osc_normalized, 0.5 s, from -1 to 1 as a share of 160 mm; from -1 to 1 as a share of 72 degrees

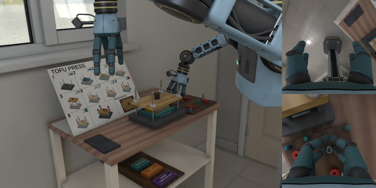R 315 -530 41, 32 22 -92, 55 -83 0, 0, tips 19 -6 130, 19 7 131, -19 15 131, -19 -12 131. L 495 86 347, 0 0 -100, 0 -100 0, 112, tips 19 66 131, 19 -66 131, -19 -66 131, -19 66 131. Base. Camera 335 778 489, 11 -95 -31, -99 -10 -3

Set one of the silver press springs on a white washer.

[-0.014, 0.141, 0.464, 0.001, 0.001, 0.071, 1.00, 0.000, 0.000, 0.000, 0.000, 0.008, 0.002, 0.000, 0.016, 0.006, 0.000, -0.009, 0.006, 0.000, 0.000, 0.000, 0.000, 0.000, 0.000, -1.00, 0.000, 0.000, 0.000, 0.000, 0.000, 0.000, 0.000, 0.000, 0.000, 0.000, 0.000, 0.000, 0.000, 0.000, 0.000]
